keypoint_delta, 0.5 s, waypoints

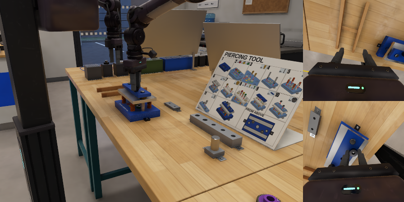R -68 271 966, 0 100 0, -47 0 -88, 25. L -201 214 1285, 1 100 0, 59 0 -81, 60. Base. Camera 403, 0 33 94, 100 1 0

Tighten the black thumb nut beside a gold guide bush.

R502500501508499459491499540 L500500500 B500500500
